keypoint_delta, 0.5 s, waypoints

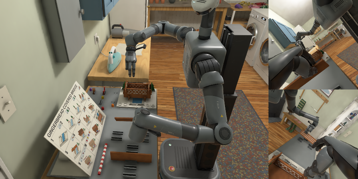R -17 623 1107, -2 97 -24, -8 -24 -97, 75, tips 17 1 124, 28 92 125, 6 93 125, -13 40 67. L 47 717 776, 6 83 56, -7 56 -83, 1, tips 17 -37 123, 24 -55 125, 6 -55 125, -13 -42 57. Base. Camera 1638, 0 56 83, 100 1 0

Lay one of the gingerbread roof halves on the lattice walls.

R497505385494503458494473468t500500500i500500500m500500500r500500500 L503501562508419586506413567t503480492i499512495m500509494r500500501 B500500500
